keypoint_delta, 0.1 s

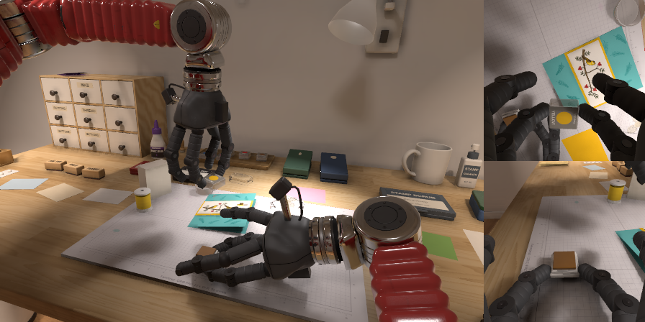R -38 267 370, -91 29 29, 31 0 95, 126, tips 18 -74 147, 18 74 147, -18 21 150, -18 -21 150. L -67 194 491, -4 99 10, 60 -6 79, 52, tips 18 34 146, 18 -34 146, -18 -22 150, -18 22 150. Camera 305, 1 33 94, 100 -2 0

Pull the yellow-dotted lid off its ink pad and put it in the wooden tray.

R495490502506520497506522497t500500500i500500500m500488497r500511497 L512501537512497507488501516t500500500i500501500m500512497r500488497
